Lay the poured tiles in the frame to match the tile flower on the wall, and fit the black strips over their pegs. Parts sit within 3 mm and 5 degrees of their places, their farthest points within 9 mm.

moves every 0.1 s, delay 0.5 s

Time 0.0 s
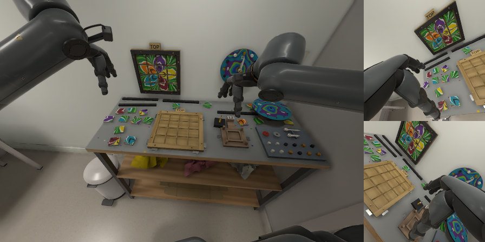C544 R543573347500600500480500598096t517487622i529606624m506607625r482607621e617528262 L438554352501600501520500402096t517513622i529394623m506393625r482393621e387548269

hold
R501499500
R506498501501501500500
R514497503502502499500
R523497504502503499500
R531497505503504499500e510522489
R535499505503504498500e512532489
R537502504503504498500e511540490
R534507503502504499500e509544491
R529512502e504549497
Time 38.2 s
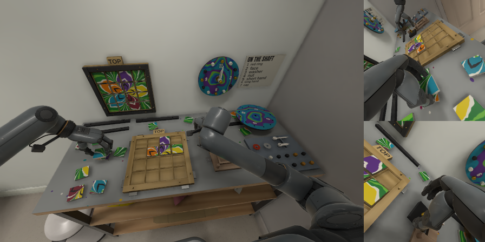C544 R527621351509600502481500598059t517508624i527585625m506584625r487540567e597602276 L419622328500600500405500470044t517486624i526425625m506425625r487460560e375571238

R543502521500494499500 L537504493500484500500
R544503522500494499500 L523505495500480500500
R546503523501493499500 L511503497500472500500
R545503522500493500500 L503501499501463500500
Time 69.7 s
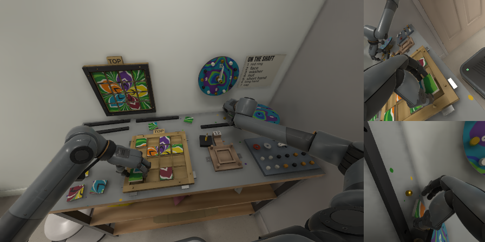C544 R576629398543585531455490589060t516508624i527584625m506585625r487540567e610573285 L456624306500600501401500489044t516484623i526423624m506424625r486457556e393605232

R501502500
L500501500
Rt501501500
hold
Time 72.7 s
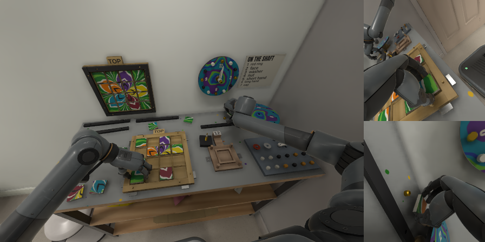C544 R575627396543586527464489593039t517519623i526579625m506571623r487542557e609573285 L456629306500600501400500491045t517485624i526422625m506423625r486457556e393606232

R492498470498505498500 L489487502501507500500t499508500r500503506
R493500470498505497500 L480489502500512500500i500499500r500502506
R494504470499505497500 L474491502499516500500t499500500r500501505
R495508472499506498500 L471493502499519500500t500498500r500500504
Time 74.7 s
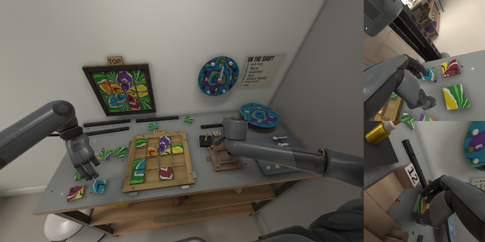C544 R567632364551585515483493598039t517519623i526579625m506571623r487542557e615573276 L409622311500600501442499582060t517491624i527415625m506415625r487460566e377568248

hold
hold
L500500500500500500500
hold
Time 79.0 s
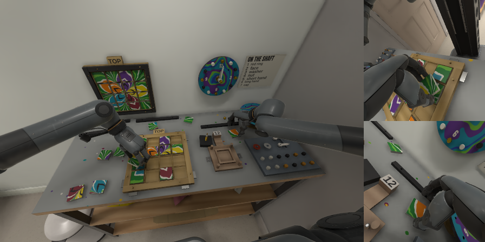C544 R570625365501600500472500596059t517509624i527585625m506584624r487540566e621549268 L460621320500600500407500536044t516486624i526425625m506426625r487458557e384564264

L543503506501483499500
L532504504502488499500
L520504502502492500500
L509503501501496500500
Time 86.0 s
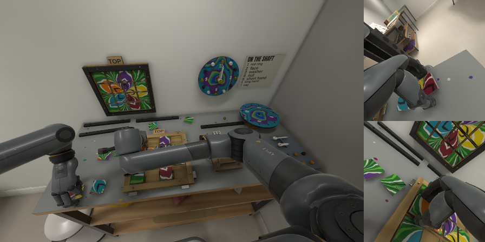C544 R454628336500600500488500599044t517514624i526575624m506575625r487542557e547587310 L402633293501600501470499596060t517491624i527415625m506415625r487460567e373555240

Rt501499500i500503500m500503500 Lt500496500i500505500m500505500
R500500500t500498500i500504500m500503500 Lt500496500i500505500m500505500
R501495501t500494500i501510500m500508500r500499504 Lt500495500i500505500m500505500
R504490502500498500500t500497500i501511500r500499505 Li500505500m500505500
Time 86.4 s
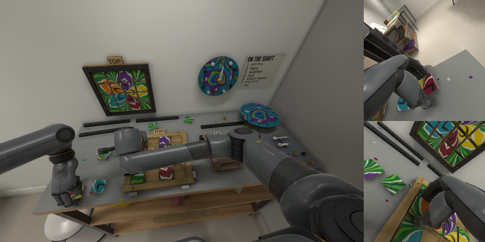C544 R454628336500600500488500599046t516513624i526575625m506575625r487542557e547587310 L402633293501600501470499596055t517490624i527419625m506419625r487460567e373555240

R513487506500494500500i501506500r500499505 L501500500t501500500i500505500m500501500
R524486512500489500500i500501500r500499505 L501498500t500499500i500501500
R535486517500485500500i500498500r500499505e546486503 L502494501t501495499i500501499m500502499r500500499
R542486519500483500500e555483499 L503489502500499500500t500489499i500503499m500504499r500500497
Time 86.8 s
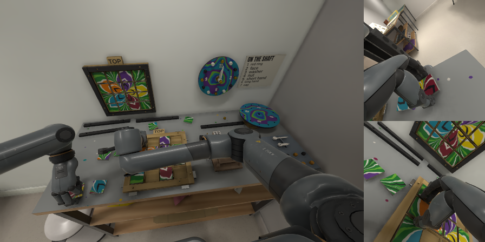C544 R454627336500600500488500599053t517510624i527580625m506579625r487542558e548586310 L402633293501600501470499596047t517488624i526424625m506424625r487460567e373555240

R544487520499481500500e556481494 L511485504500495500500t500488499i500505499m500505499
R545489520499481500500 L520482507500490500500r500500497
R544489521500481500500 L529484511500485500500t501489499i500506499m500507498r500500497
R544490521500481500500 L536488513500482500500r500500497
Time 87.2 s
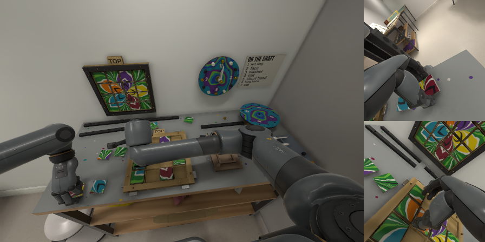C544 R464621340500600500473500596060t517508624i527585625m506584625r487540565e561582312 L403632293501600501470500596046t517488624i526425625m506426625r487460567e373555240

R545491522500481500500 L539491515499481500500r500500497
R544492521500481500500 L538493515500481500500e504504513
R544491521500481500500 L538496515500481500500m500506499r500499497e504502513
R545491521500481500500 L539497514500481499500
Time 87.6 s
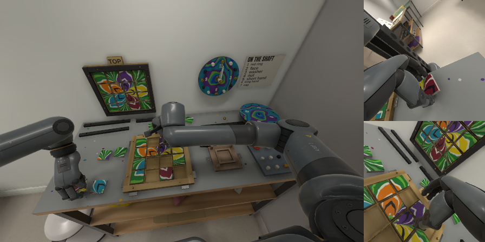C544 R483616349500600500447500585060t517508624i527585625m506584625r487540566e584574307 L410625296501600501457499590044t516486624i526425624m506426625r487460563e373554241

R545492521500481500500 L539497515501481499500
R544493521499481500500 L539498515501481500500r500499498
R544493521499481499500 L539499515501481500500
R542494520500481500500 L538499515501481499500
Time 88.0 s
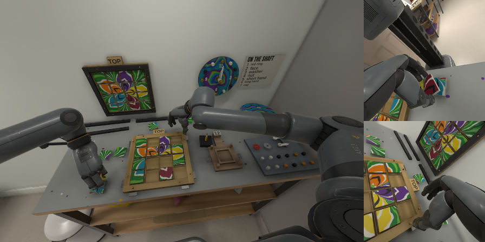C544 R502612358500600500425500566060t517508624i527585625m506584625r487540566e600563299 L427622303500600500433500574044t517487624i526426624m506426624r487459560e375555247

R536496517500483500500 L538499515501481499500e506504512
R529498513500486500500 L539500515501481500500e507502514
R517495507500492500500 L539501515501480500500
R505493502 L538501514501481499500
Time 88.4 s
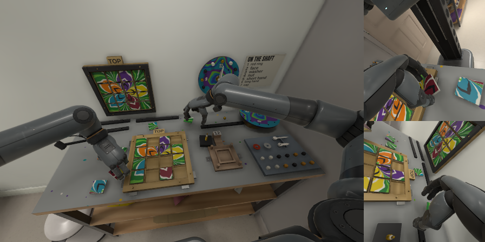C544 R520609366500600500411500545060t517508624i527585625m506584625r487540566e605557295 L442621309500600500417500555044t517487624i526426624m506426625r487458557e377558252

R500494500 L538501514501481499500
R499498499500500499500 L537502514501481500500
R500500500 L533504513501483500500
L527504511501487500500
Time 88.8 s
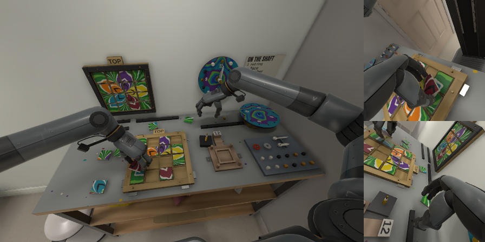C544 R535607373500600500403500524060t517508624i527584625m506584625r487540566e605557295 L460621315500600501404500529044t517487624i526426624m506426625r487458557e380560258

L518503507501491500500e507501509
L510503504501494500500
L504502501
L501501500
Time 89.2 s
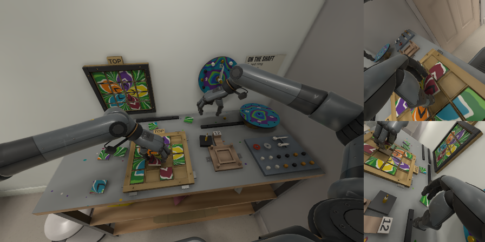C544 R535605373500600500403500523060t517508624i527584625m506584625r487540566e605556295 L476621321501600500400501501044t517487624i526426624m506426625r487458557e385563265

hold
L500500500
L500501500
L501508500501501500500
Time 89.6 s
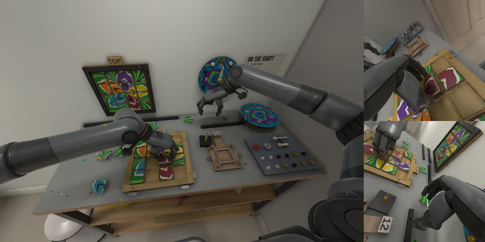C544 R535605373500600500403500523060t517508624i527584625m506584625r487540566e605556295 L483623324501600501401501488044t517487624i526426624m506426625r487458557e388564269

L501514500501503500500
L501512500
L500506500
L500502500
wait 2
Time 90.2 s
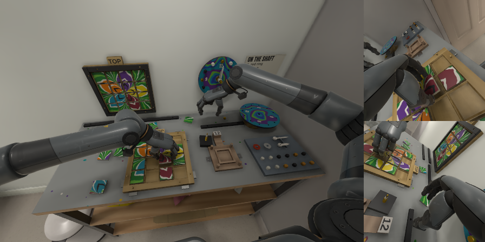C544 R535605373500600500403500523060t517508624i527584625m506584625r487540566e605556295 L484625324501600502401501489044t517487624i526426624m506426625r487458557e389566270

Lt500492500i500504500m500505499r500499500
Lt500497500i500501500m500502500r500499500
L500500499t500501500i500499500m500499500r500501500
Li500498500m500498500r500501500
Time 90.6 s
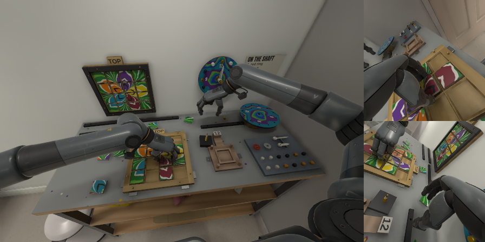C544 R535605373500600500403500523060t517508624i527584625m506584625r487540566e605556295 L484628324501600502400501491044t517487624i526426624m506426625r487458557e389567270

Lt500501500i500497500m500498500
L500499500t500502500i500497500m500497500
L500494502t500505500i501492500m500493500r500500502
L498489507t501504500i501489500m500491500r500501505
L491487520500498500500t501501500i501493500r500501505
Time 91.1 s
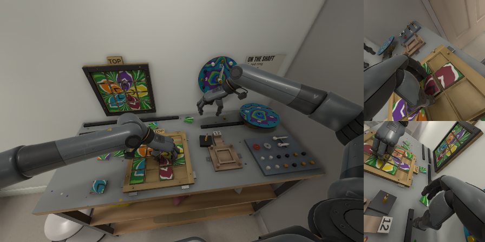C544 R535605373500600500403500523060t517508624i527584625m506584625r487540566e605556295 L484628324501600502400501491046t516488624i526425624m506425625r487458557e389567269

L485488533499495500500r500501506
L481491544499494500500t500499500r500501505
L479495548500494500500r500500504e511496513
L478498550501494500500r500500503
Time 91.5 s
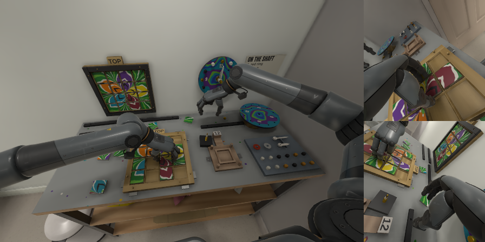C544 R535605373500600500403500523060t517508624i527584625m506584625r487540566e605556295 L484627324501600502400501491052t516490624i526422624m506422625r487458557e389566270

L477499550500494501500
L478500550500494501500
L479502549501494500500
L480504546501494500500
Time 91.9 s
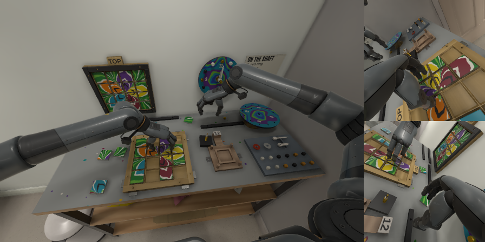C544 R535605373500600500403500523060t517508624i527584625m506584625r487540566e605556295 L478622337501600501401501485060t517492624i527415624m506415625r487460564e391565273

L482504541501494501500e528497520
L487506529501496501500
L492506516
L497504507501499500500
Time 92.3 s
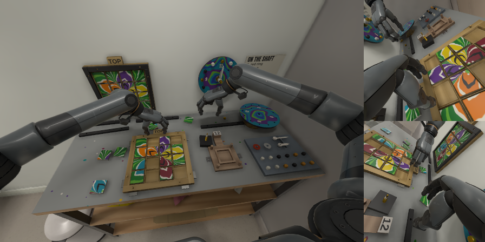C544 R535605373500600500403500523060t517508624i527584625m506584625r487540566e605556295 L467622362500600501403501475060t517492624i527415624m506415625r487460567e402565282

L499501502
hold
hold
L500508500
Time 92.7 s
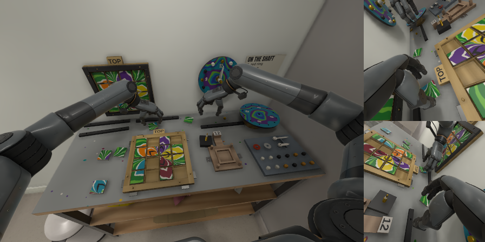C544 R535605373500600500403500523060t517508624i527584625m506584625r487540566e605556295 L460624377500600501405500469060t517492624i527415624m506415625r487460567e412565288

L500515499
L500517499
L500514500
L500510500
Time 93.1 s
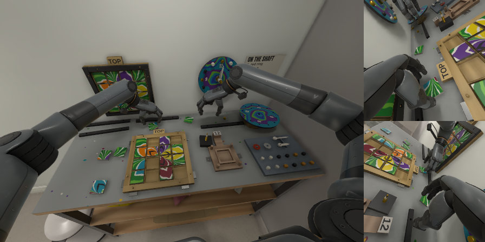C544 R535605373500600500403500523060t517508624i527584625m506584625r487540566e605556295 L460625378500600501405501468060t517492624i527415624m506415625r487460567e412565288

L500506500
L500503500
hold
hold
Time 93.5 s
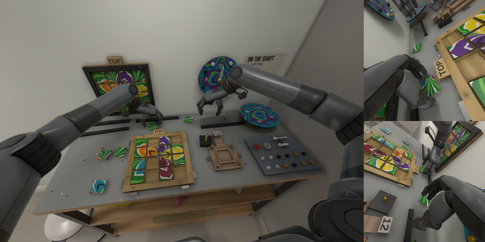C544 R535605373500600500403500523060t517508624i527584625m506584625r487540566e605556295 L460630378500600501405501468060t517492624i527415624m506415625r487460567e413568288

Lt500497500i500504500m500503500
Lt500495500i499506500m500505500
hold
Lt500495500i499505500m500505500
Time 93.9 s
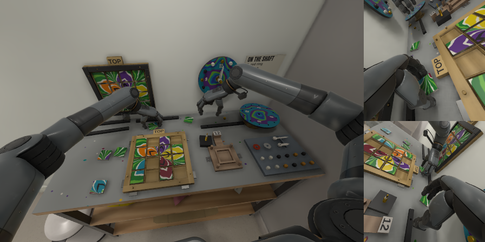C544 R535605373500600500403500523060t517508624i527584625m506584625r487540566e605556295 L460633378501600502405501468060t517492624i527415624m506416625r487460567e414569288

Li500505500m500505500
Lt500496500m500505500
Lt500496500i500504500m500505500
Lt500495500i500505500m500505500
L500500500t500500499m500501500
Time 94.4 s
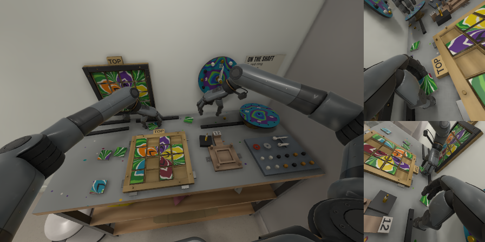C544 R535605373500600500403500523060t517508624i527584625m506584625r487540566e605556295 L460633378500600502405501468053t517489624i527420624m506419625r487460567e414569288

L499498499t500499500i500499500
L499492498500499500500t500494500i500501500m500502500r500500499
L500485495500497499500t501489500i500502500m500504499r500500497
L502481485500491500500t501488499i500505499m500506498
L503482473500485500500r500500497e458486477
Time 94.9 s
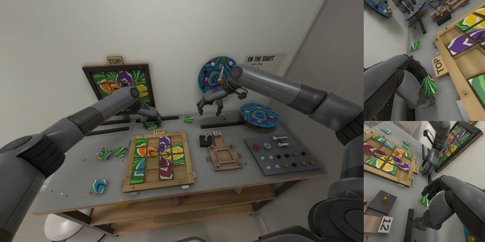C544 R535605373500600500403500523060t517508624i527584625m506584625r487540566e605556295 L460633378500600502405501468046t517488624i526425624m506425625r487460567e414569288

L504487466500482500500t501489498i499507499m500507498r500500497e458485473
L505491464500481500500t501488499r500500497
L507494464499481499500r500500497
L507496464499481499500
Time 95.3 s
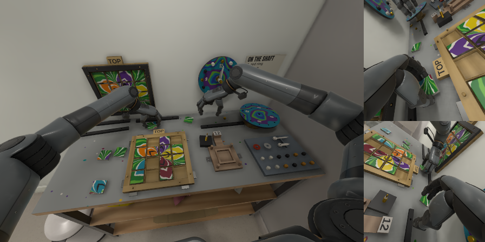C544 R535605373500600500403500523060t517508624i527584625m506584625r487540566e605556295 L460628376501600501407501464045t517486624i526425625m506425625r487460565e407567285

L506497465499481500500r500500497
L506498465499481500500
L506498465500480500500
L506499466500480500500r500499499
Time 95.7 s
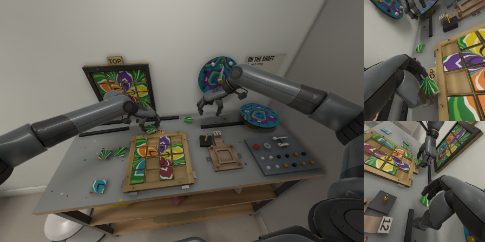C544 R535605373500600500403500523060t517508624i527584625m506584625r487540566e605556295 L462623362499600502419501441044t517486624i526426625m506426624r487460561e392562274

L505499466500481499500
L505499466500481499500
L505500467500481500500m500506499r500499499
L506500467499481500500
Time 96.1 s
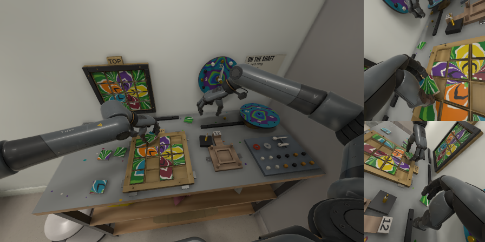C544 R535605373500600500403500523060t517508624i527584625m506584625r487540566e605556295 L464622349499600501437500423044t517486624i526426625m506426624r487460559e386562266

L506501466499481500500e502510498
L505502467500481501500
L504502472500484501500
L505502477500488500500e512539492
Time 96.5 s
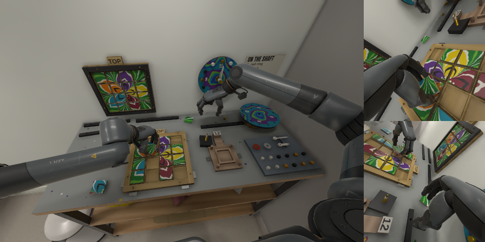C544 R535605373500600500403500523060t517508624i527584625m506584625r487540566e605556295 L466621332500600501465501406044t517486624i526426625m506426624r487459558e381568258

L505502479500490500500e524572476
L502504482499490500500e528569472
L501505486499492501500e523545479
L501503493500496501500e513521490
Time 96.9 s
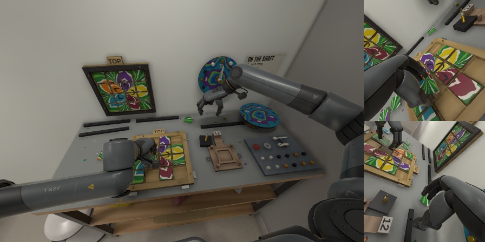C544 R535605373500600500403500523060t517508624i527584625m506584625r487540566e605556295 L468622317500600502493502400044t517486624i526426625m506426625r487458557e382573257

hold
hold
hold
L501503501
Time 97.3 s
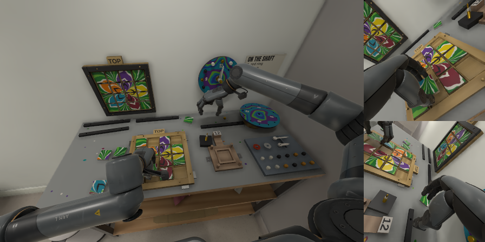C544 R535605373500600500403500523060t517508624i527584625m506584625r487540566e605556295 L470623309500600501510501400044t517486624i526426625m506426625r487458557e392598247

L502506502
L501510502500499500500
L501512501
L500510500
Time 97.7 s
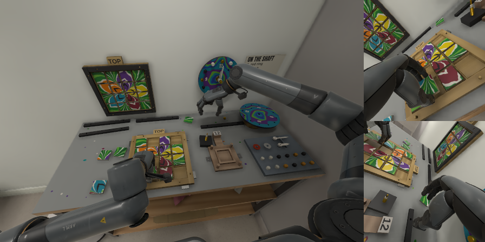C544 R535605373500600500403500523060t517508624i527584625m506584625r487540566e605556295 L470623308499600501512501401044t517486624i526426625m506426625r487458557e393600246

L500506500
L500503500
hold
hold
